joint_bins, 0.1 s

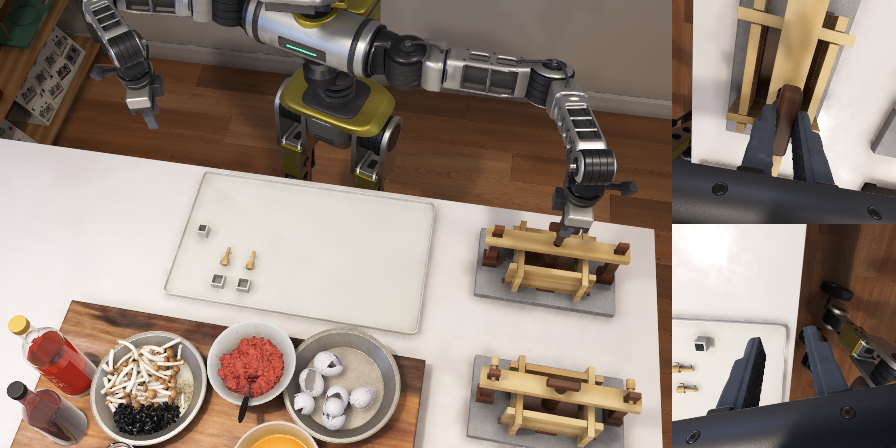R joints 107 66 -86 121 -74 103 -65, 351 -260 222, 0 0 -100, -84 -54 0, 34. L joints 90 106 -71 80 -93 109 80, 222 652 210, 0 0 -100, 96 28 0, 15. Torso joints 482. Base. Camera 1036 612 1432, -44 -27 -86, -46 89 -4

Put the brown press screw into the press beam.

128 128 128 128 128 128 128 78 128 129 126 129 129 126 128 0 128 128 128 128
